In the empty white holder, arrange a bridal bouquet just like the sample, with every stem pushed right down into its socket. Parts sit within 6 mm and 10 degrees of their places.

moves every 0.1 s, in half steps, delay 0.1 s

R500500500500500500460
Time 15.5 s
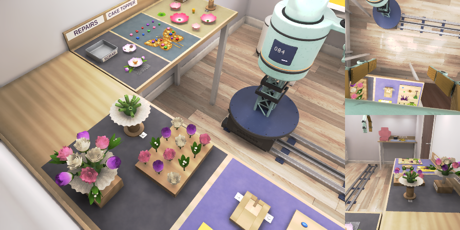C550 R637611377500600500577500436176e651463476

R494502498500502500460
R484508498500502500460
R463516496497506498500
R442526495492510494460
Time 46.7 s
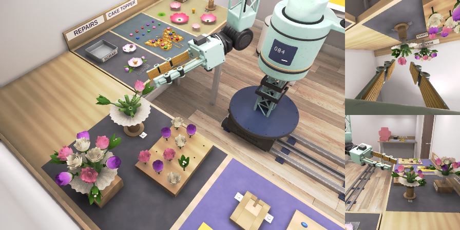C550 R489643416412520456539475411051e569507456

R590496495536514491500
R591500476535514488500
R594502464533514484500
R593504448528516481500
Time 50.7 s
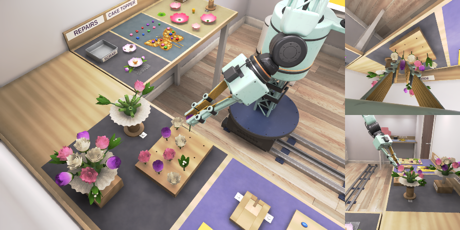C550 R513653383428568486513494401018e604493445

R461404551469498510500
R453418555467498506500
R449426557466498503500
R445434559464498499500
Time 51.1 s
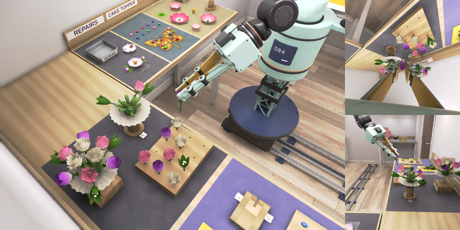C550 R504635394426560470515472405018e601481465

R440442560463498496500
R432450562465500494500
R425456564466500493500
R419464565467500488500
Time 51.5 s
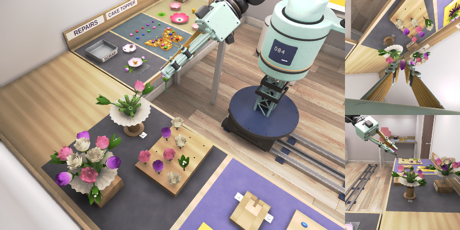C550 R491624407428554456514449415018e594475482

R416476566468500487500
R410488564472500485500
R405504560473500483500
R405522555478498479500
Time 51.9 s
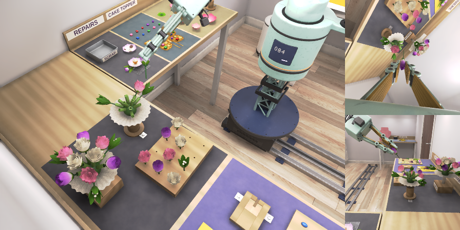C550 R470622422435552444505429429018e581477497

R408540547481496479500
R415558533485496480500
R431574515488496482500
R451576492495496487500
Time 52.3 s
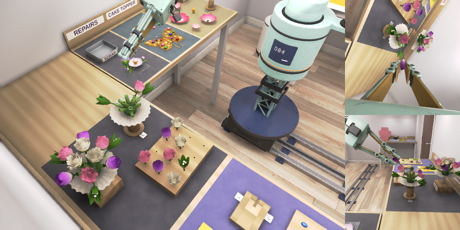C550 R455632428445554437497423436018e562487504

R476564475499496492500
R497542473501498496500
R505524476
R506512485
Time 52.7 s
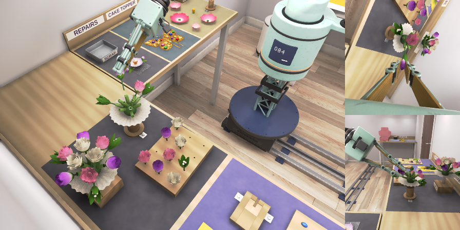C550 R452642423448556435495423437018e554495501

hold
hold
hold
R501502498498498499500
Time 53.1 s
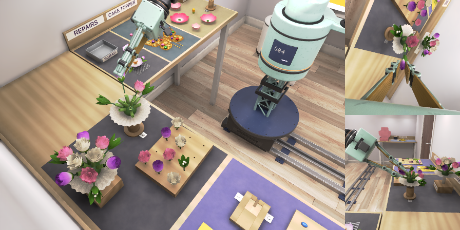C550 R452643422448556436495423436018e554495500

R503506492
R506512485
R508518479
R509520477
